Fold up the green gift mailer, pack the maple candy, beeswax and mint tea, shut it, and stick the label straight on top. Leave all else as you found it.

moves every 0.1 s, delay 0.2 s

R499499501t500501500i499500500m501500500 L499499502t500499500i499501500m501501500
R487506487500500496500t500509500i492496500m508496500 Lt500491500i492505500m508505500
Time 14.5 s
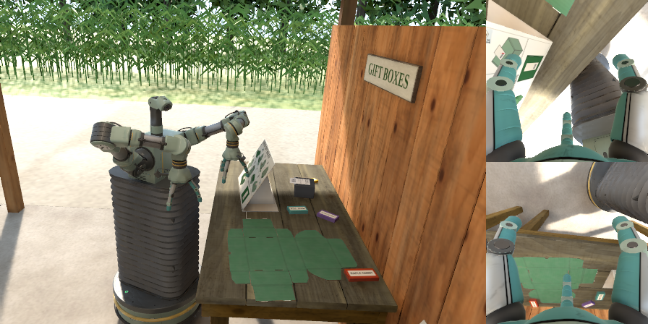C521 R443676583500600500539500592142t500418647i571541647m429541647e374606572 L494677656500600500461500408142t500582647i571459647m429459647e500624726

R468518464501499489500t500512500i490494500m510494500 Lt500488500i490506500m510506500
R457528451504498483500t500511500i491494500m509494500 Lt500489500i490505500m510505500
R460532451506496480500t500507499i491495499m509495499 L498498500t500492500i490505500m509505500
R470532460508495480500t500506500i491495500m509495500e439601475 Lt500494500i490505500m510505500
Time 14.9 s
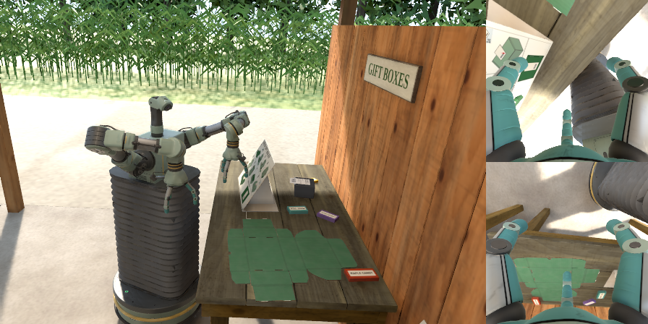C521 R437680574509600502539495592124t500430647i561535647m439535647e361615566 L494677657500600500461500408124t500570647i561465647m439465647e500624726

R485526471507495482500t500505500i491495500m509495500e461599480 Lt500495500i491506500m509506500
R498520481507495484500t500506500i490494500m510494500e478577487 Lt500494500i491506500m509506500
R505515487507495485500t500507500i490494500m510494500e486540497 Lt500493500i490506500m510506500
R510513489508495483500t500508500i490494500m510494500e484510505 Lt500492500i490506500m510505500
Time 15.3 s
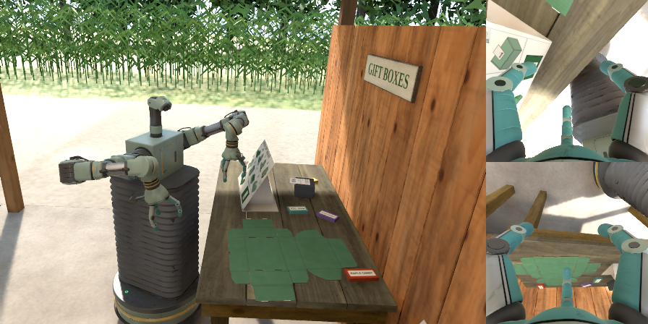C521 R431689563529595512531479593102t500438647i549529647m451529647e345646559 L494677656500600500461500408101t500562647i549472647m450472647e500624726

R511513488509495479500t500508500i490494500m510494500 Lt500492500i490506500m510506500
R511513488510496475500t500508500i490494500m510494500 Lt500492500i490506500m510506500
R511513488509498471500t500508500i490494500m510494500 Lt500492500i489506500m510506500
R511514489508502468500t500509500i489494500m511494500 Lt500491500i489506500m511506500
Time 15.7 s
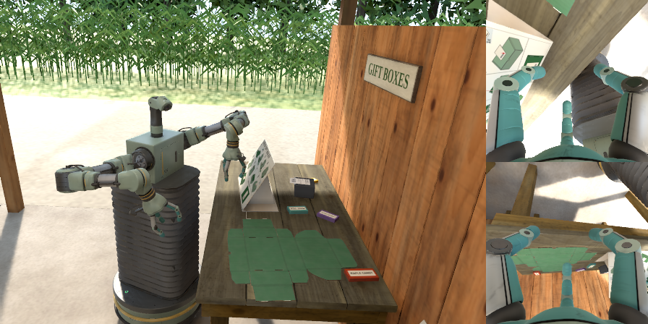C521 R436693560546585524519464591076t500448647i537521647m463521647e339648561 L494677657500600500461500408076t500552647i537479647m463479647e500624727

R511516492507505467500t500512500i489494500m511494500 Lt500488500i489506500m511506500
R511516495506509467500t500512500i489494500m511494500 Lt500488500i489506500m511506500
R511515498505511469500t500512500i495497500m505497500 Lt500487500i495503500m505503500
R512514500503514472500t500512500i496497500m504497500 Lt500487499i496502499m505503499
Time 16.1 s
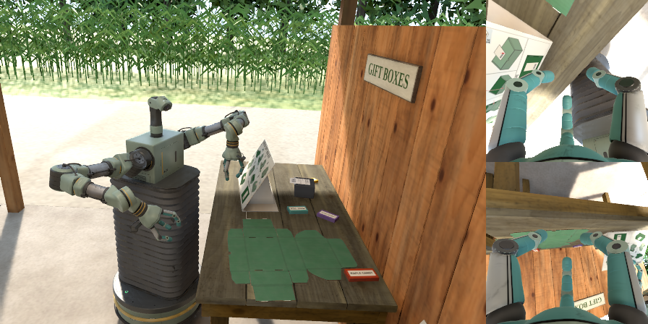C521 R440698557573562530506450587047t500461647i524514647m476514647e332649564 L494677656500600500461500408047t500538647i524486647m475486647e500624726

R514514502501516476500t500510500i499499500m501499500 Lt500495499i496502499m504502499
R519516506499519481500t500505498i491495496m509495496 Lt500493497i487507495m513507495
R525517510497520487500t500503500i499499500m501499500 Lt500496500i499500500m501500500
R534512513496520492500t500504499i496498498m504498498 Lt500497501
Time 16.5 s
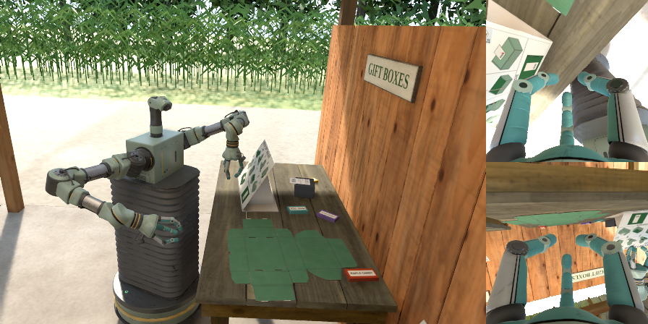C521 R445701557591537519505446584031t500474646i519511646m480511646e328656566 L494677656500600500461500408028t500527646i517490645m483490645e500624726

R543503514495519496500t500510497i490495496m510495496 Lt500498501
R552491514495517499500t500500501i501501500m499501500 Li503499501
R558484515495515503500t500498501i505503502m495503502 Lt500499500
R556484519497512508500t500497502
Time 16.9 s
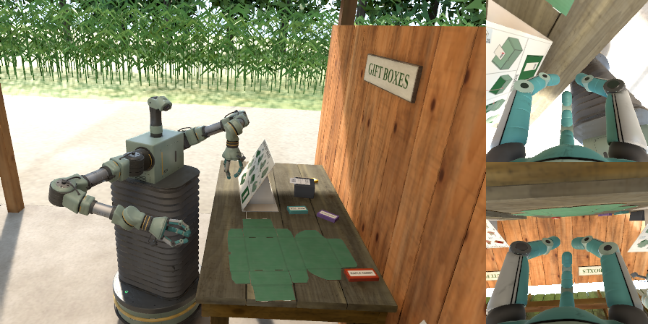C521 R458704560595530498518449584017t500480645i513508644m487508644e335664562 L494677656500600500461500408029t500523646i519489646m481489646e500624726

R550489524499508512500
R536494526501504516500
R522496526502500519500
R509498526503497522500
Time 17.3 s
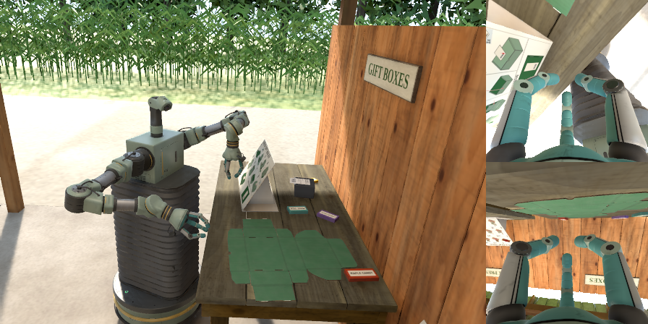C521 R474700567591539487532453583029t500477647i519511646m481511646e354666554 L494677656500600500461500408029t500523646i520489647m481488646e500624726

R499499526503495524500
R490501527504494526500
R483502527504493528500
R475503526506492531500
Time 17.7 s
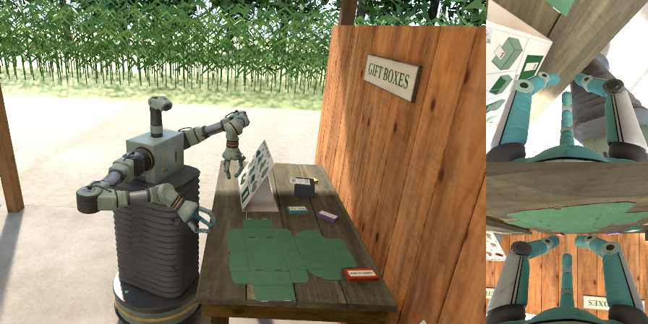C521 R476701574579560491539461583029t500477647i519511646m481511646e364663552 L494677656500600500461500408029t500523646i520489647m481488646e500624726

R470503525507491532500
R463504524509490535500
R457505524511490536500
R450505523514489539500
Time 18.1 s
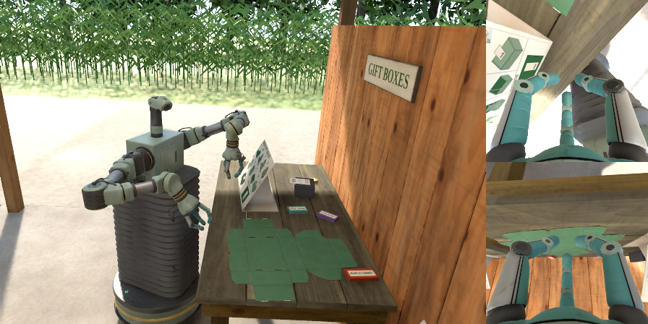C521 R466703582555584501544470585029t500477647i519511646m481511646e370659552 L494677656500600500461500408029t500523646i520489647m481488646e500624726

R447504521515489538500e515485500
R458501516513491530500e512488500
hold
hold
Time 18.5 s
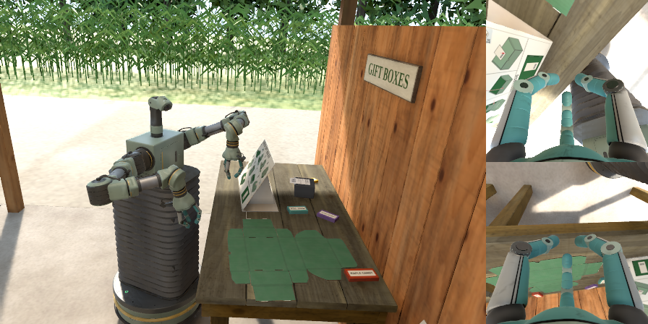C521 R450705588517597517544477587029t500477647i519511646m481511646e375654552 L494677656500600500461500408029t500523646i520489647m481488646e500624726

hold
hold
hold
hold
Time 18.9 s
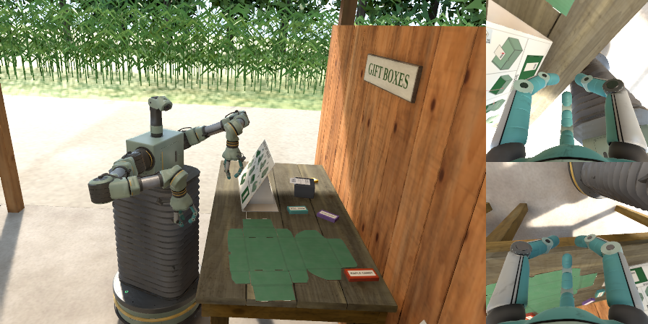C521 R447705589510597521544477587029t500477647i519511646m481511646e375653552 L494677656500600500461500408029t500523646i520489647m481488646e500624726

hold
R499498502 L499498503
hold
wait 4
B501497502
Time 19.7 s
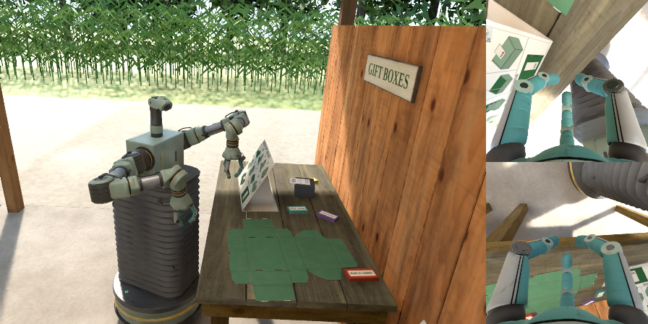C521 R447705589510597521544477587029t500477647i519511646m481511646e376653552 L494677657500600500461500408029t500523646i520489647m481488646e500624727

B503490507
B505481513
B507473519
B509466524
B512459529
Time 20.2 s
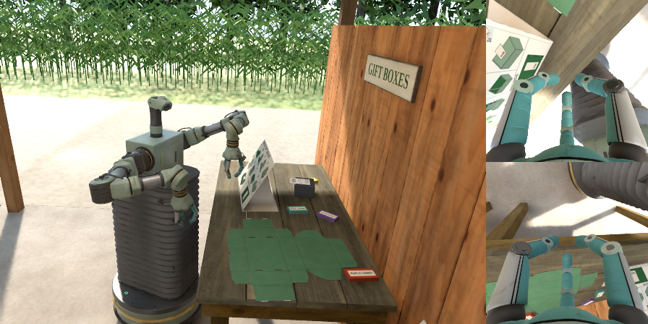C521 R449705586509597520542478588029t500477647i519511646m481511646e379653545 L494677655500600500463500407029t500523646i520489647m481488646e498624724

B514452534
B516446538
B518441541
B519437544
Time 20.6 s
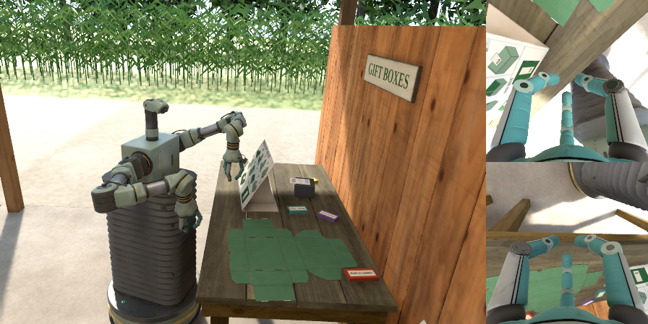C521 R456705574508597521534477591029t500477647i519511646m481511646e391653526 L495677646500600500471500404029t500523646i520489647m481488646e493624714

B520434547
B521432548
B521431549
B521431549
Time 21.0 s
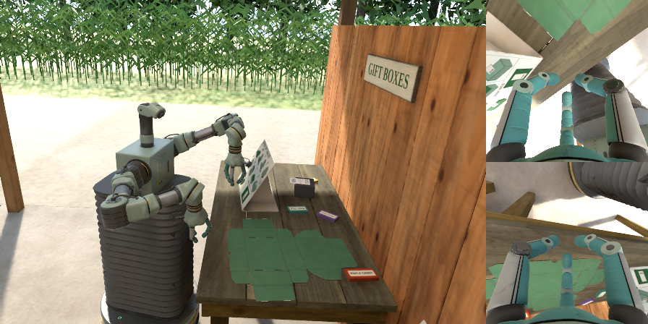C521 R469705556505597522523477595029t500477647i519511646m481511646e411653501 L499677633500600500484500401029t500523646i520489647m481488646e488624700

B521432549
B521433547
B520436546
B518439543
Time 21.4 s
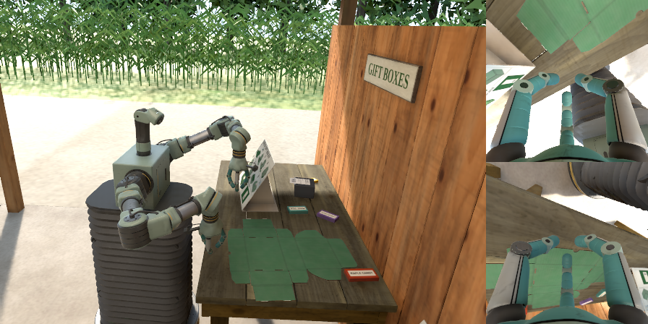C521 R485705540502597523510477597029t500477647i519511646m481511646e435653477 L504677620500600500497500400029t500523646i520489647m481488646e484624686

B517444540
B515449536
B513456531
B510463526
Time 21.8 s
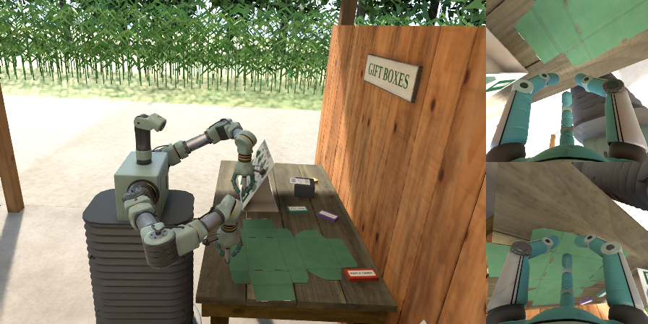C521 R501705527499597523498477597029t500477647i519511646m481511646e458653460 L510677609500600500509500400029t500523646i520489647m481488646e483624673

B508470521
B506477516
B504485510
hold
